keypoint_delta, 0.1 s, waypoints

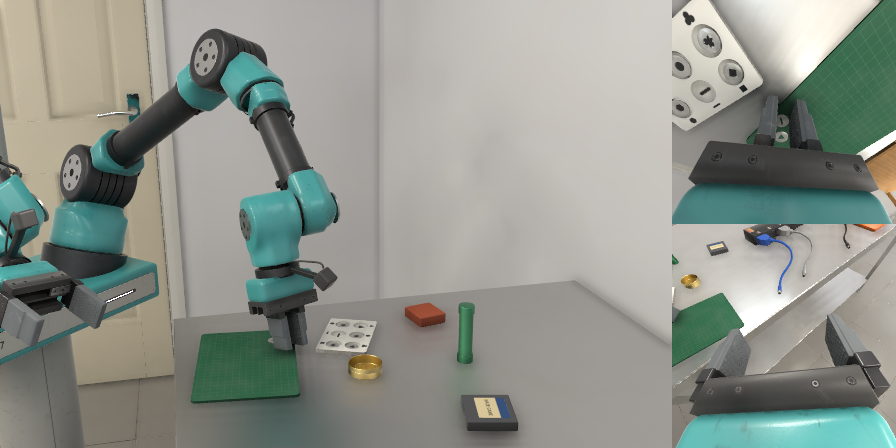R -352 385 892, 80 35 -49, -45 -18 -87, 94. L -80 505 1082, 15 97 -20, -79 0 -62, 18. Camera 1375, 0 28 96, 100 2 0

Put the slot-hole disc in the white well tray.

R500500500 L510502508504500501497500496
